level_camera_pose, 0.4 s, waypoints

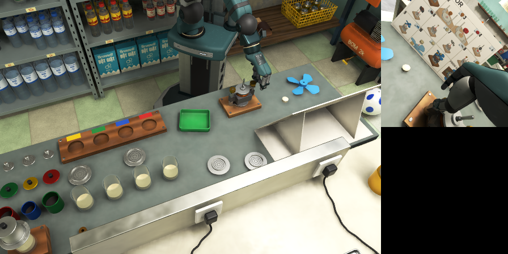R 269 873 901, 0 100 1, 48 1 -87, 16, tips 15 24 124, 15 67 125, 6 43 74. Base. Camera 1784, 0 79 62, 100 0 0
R567718475500600501548501413016t500500500i500500500m500500500 B500500500

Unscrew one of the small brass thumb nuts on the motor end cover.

R562717477500600500546500411016t500501499i500501500
